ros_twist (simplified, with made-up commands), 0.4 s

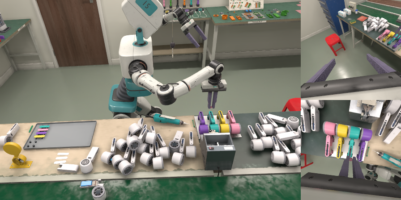R 467 -384 869, 0 0 -100, -100 1 0, 13. L 492 111 1045, 60 -38 -71, -54 -84 0, 128. Base. Camera 145 -1435 1752, -2 79 -61, 100 -2 -6

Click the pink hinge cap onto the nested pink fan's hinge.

right_twist: {linear: {x: 0.000, y: 0.000, z: 0.000}, angular: {x: 0.00, y: 0.00, z: 0.00}}
right_gripper: {position: 0.010}
left_twist: {linear: {x: 0.000, y: 0.000, z: 0.000}, angular: {x: 0.00, y: 0.00, z: 0.00}}
left_gripper: {position: 0.128}
cmd_vel: {linear: {x: 0.175, y: 0.000}, angular: {z: 0.005}}
